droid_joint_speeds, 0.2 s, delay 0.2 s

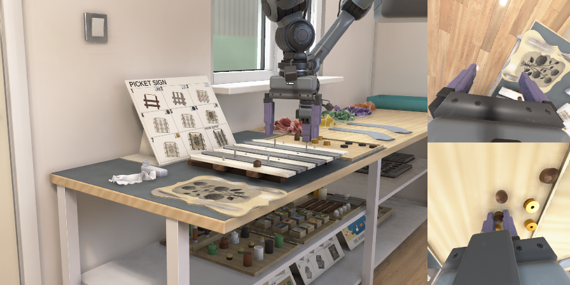R joints 59 78 -113 92 -37 -8 112, 282 -528 19, 0 0 -100, -19 -98 0, 21. L joints 93 68 -125 134 -65 -21 51, 278 305 182, 0 0 -100, 98 -18 0, 94. Torso joints 595. Base. Camera 195 1369 354, 24 -95 -19, -97 -24 0

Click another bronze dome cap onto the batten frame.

[0.09, 0.14, 0.07, 0.17, -0.16, -0.04, -0.01, 0.91, 0.00, 0.00, 0.00, 0.00, 0.00, 0.00, 0.00, 0.00, 0.000, 0.000, 0.000, 0.00]
